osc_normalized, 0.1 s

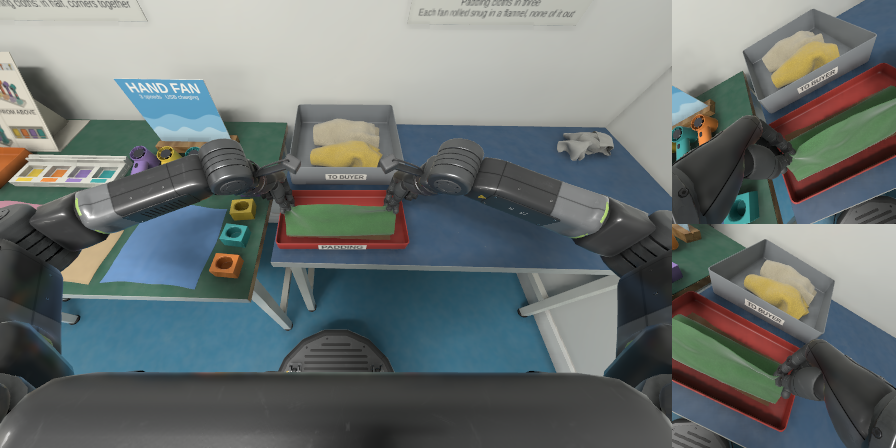R 439 -138 896, -17 21 -96, 99 0 -17, 0, tips 18 50 124, 24 56 127, 5 35 117, -10 42 56, -22 42 51. L 440 123 895, -17 -21 -96, -99 0 17, 0, tips 17 -49 122, 26 -53 126, 5 -36 118, -10 -43 56, -22 -42 51. Base. Head 0 55. Camera 82 0 1374, 54 0 -84, 0 -100 0

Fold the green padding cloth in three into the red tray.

[0.031, 0.002, -0.025, 0.001, 0.036, 0.009, 0.99, 0.000, 0.000, 0.000, 0.000, 0.000, 0.000, 0.000, 0.000, 0.000, 0.000, 0.000, 0.000, 0.000, 0.000, 0.000, 0.036, 0.003, -0.028, 0.000, 0.038, -0.008, 1.00, 0.000, 0.000, 0.000, 0.000, 0.000, 0.000, 0.000, 0.000, 0.000, 0.000, 0.000, 0.000, 0.000, 0.000, 0.000, 0.000, 0.000, 0.000, 0.000, 0.000]
